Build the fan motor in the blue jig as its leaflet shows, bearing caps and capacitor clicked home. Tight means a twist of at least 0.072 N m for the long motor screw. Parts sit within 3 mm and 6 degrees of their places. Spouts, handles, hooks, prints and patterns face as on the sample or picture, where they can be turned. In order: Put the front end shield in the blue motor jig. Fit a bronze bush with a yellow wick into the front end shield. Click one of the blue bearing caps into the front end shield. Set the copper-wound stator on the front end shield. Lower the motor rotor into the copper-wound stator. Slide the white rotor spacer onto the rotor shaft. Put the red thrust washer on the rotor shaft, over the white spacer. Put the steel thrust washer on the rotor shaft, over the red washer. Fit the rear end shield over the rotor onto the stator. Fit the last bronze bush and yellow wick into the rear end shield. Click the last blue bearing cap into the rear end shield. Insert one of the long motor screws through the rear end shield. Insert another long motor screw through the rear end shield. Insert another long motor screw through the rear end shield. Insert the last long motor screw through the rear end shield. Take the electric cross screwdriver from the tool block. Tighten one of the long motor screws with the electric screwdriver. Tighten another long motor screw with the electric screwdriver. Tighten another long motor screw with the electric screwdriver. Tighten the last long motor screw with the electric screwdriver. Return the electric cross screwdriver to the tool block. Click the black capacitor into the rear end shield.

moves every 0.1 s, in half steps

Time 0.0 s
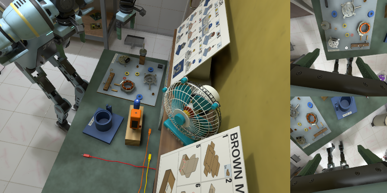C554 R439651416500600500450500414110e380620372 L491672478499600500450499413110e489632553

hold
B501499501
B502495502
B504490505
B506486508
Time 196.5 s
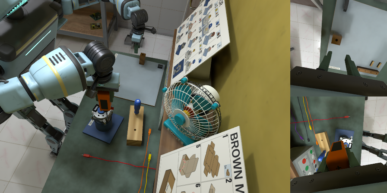C554 R479661361501600500400501503042e414610316 L508706486500600500480500402040e458652545

R594526496500504498500
R608546495500504500500e565534563
R606550495
R592548496498502498500
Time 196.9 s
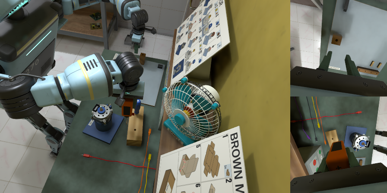C554 R502670360500600500400500505042e428618329 L508707486500600500480500402040e458653545

R572544497
R540532498500502498500
R516520499
R504508498
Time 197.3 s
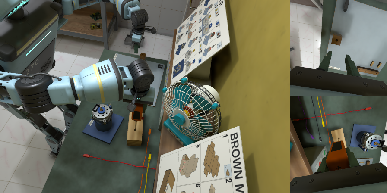C554 R510677360501600500400501506042e435625338 L508707486500600500480500402040e458652545

hold
hold
R498508500
R498516500
R498522500
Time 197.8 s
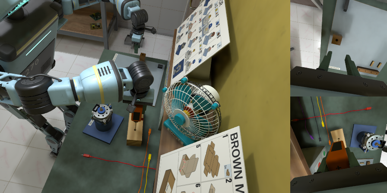C554 R509679360501600500400501506042e435625337 L508707486500600500480500402040e458652545

R500526500
R500540500
R500554500
R500556500
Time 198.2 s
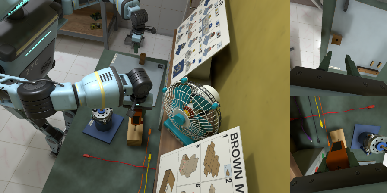C554 R509687360501600500400501506042e435629335 L508707486500600500480500402040e458652545

R500548500
R500534500
R500520500
R498510500
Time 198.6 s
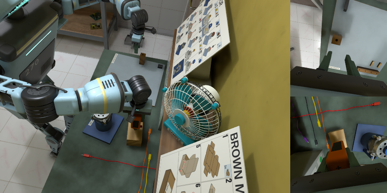C554 R509695360501600500400501506042e436633335 L508707486500600500480500402040e458652545

hold
hold
hold
hold
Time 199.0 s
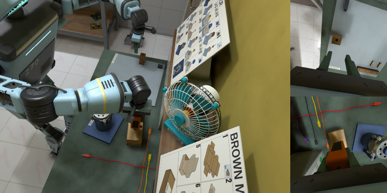C554 R509695360501600500400501506042e436633334 L508707486500600500480500402040e458652545

R500500500500500500500
hold
hold
hold
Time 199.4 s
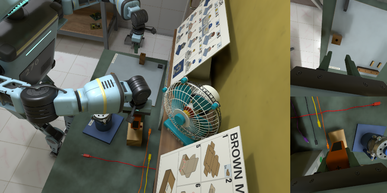C554 R509695360501600500400501506042e436633334 L508707486500600500480500402040e458652545

hold
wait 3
R500500500500500500516
hold
hold
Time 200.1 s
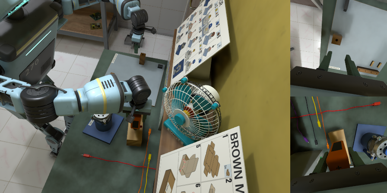C554 R509695360502600500400502506058e436633334 L508707486500600500480500402040e458652545

hold
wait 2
R500482500 L516504497500500498500
R500462500 L536508494498500494500
R502442500 L561520489498500492500
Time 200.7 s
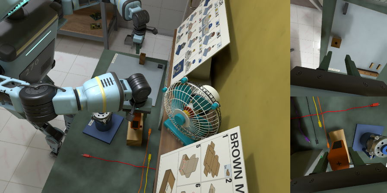C554 R509691360502600500400502506058e435631334 L512707486502600500480500402040e460653543

R496432496 L579532486498500490500
R479432473500500502500 L591540484497500488500
R457442446 L595542484497500486495
R440456425 L593544482499500486500e535516448
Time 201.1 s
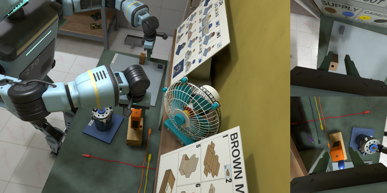C554 R505677354501600499400501506058e431624329 L530716483509600498480500402035e467657534

R432468415 L589542482499500486495e533514445
R428476412 L573538487499500488500
R430476415e427482428 L550530492498500492492
R430478415 L526524497498500494500
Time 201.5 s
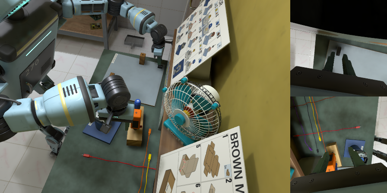C554 R490671335501600499400501506058e416620311 L546724480517599497480501402022e472660524

R428478414 L510514498
R428482414
R434482415
R443488427500500502500
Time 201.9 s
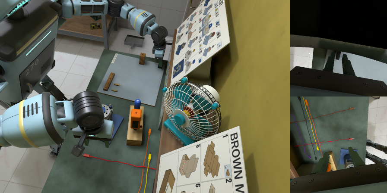C554 R475667316501600499400501506058e399620299 L547726480519598497480501402022e473661523

R455494446e451500476
R473504469e473500487
R491508488
R500508498 L500502500
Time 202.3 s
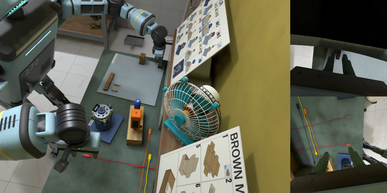C554 R468667308501600499400501506058e392621295 L547726480519598497480501402022e472661523

R502504500
hold
hold
L500512502
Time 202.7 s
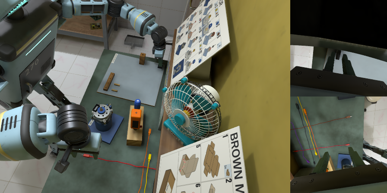C554 R468667308500600499400501506058e392621295 L547726480519598497480501402022e472661523

L500522502
L500522500500498500500
L500514500
hold
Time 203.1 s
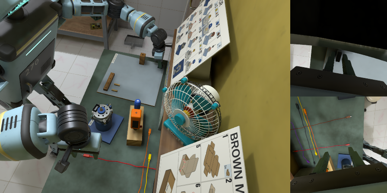C554 R468667308500600499400500506058e392621295 L547730480519598497481501402022e472663523

hold
L500500500500500500484
hold
hold
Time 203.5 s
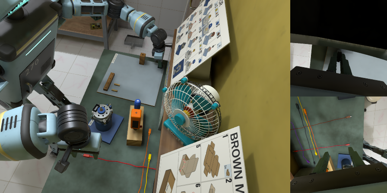C554 R468667308500600499400500506058e392621295 L547730481519598497481501402011e472663523

hold
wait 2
L491488488500506500500
L479474473500516500500
L460466450500526500500
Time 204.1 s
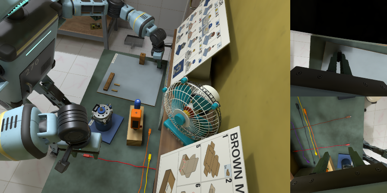C554 R468667308500600499400500506058e392621295 L545728478518598496475501403011e472662524

L441464427500534502500
L432462415500540500500e504482498
L430462413500540500500
L428464412500540500500
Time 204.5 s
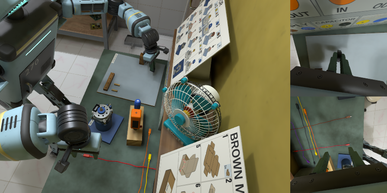C554 R468667308500600499400500506058e392621295 L531719460517598491449501414011e473659524

L430464413500540500500
L430464413500540500500
L430464411500540498500e516486467
L428464412498540496500e518482461
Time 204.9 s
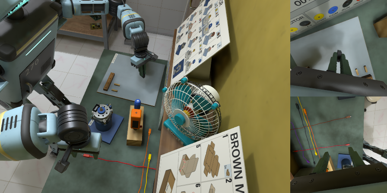C554 R468667308500600499400500506058e393621295 L516712441515598487426502433011e476657518

L428464412498540498500
L428464412498540498500
L430464413498540496500
L430464413498540494500
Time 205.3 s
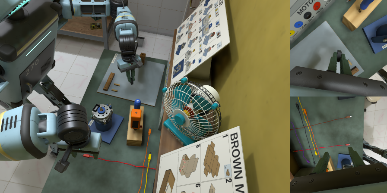C554 R468667308500600499400501506058e393621295 L501704421513597482409504458011e479654507

L430464413498540494500e513480433
L430464413498540494500e510476426
L430464413498538496500e506480424
L430464413496540494500e504482422
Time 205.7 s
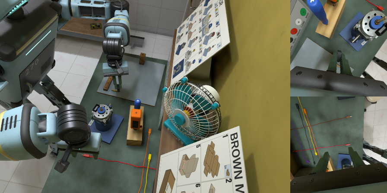C554 R468667308500600499400501506058e392621295 L486696402510597477401508487011e482650491

L430466413496540492500e500482420
L428468412496540492500e494482416
L430470413496542492500e488482417
L440488425496538492500e487492431
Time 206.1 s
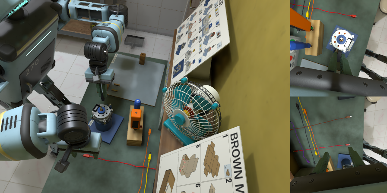C554 R468667308500600499400501506058e392621295 L470689382508596472403514518011e481646472

L457502444496532492500
L477512471496520496500
L492514492498508498500
L500510500
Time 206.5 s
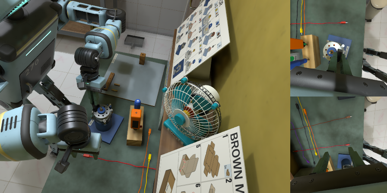C554 R468667308500600499400500506058e393621295 L464690374507595469407518533011e479647466

hold
hold
L500502500500504502500
L500504500502506502500
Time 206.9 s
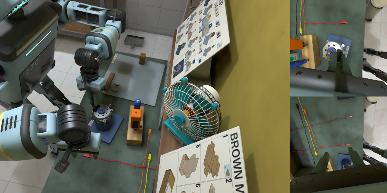C554 R468667308500600499400501506058e392621295 L464691374507595469408518534011e479647465

L502506500
L502506498500502500500
L500506498
L500506500
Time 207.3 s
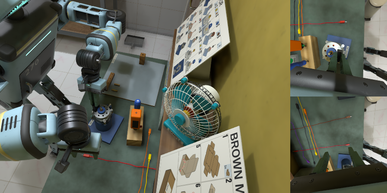C554 R468667308500600499400500506058e392621295 L464692374506595469408517536011e479648465

L498504504
L498500508
hold
L498502502
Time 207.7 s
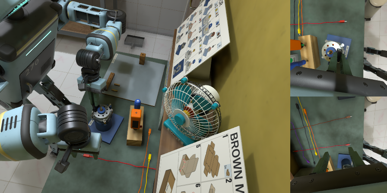C554 R468667308500600499400500506058e392621295 L464693375506595469409518536011e479648466

L498504502504500502500
L500504502508500506500
L500504500512500511500
L502504498515500513500
